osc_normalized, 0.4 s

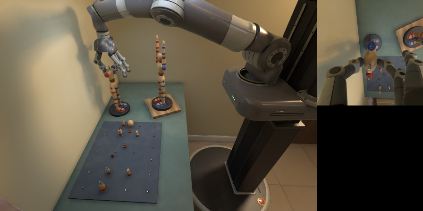R 736 -215 292, 6 -1 -100, -99 13 -6, 33, tips 0 -29 175, 30 97 176, 0 28 178, -30 95 176. Base. Camera 432 597 692, 4 -77 -63, -100 -2 -4

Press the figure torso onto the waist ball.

[0.000, 0.000, -0.063, 0.000, 0.000, 0.000, 0.75, 0.000, 0.000, 0.000, 0.000, 0.000, 0.000, 0.000, 0.000, 0.000, 0.000, 0.000, 0.000, 0.000, 0.000, 0.000]
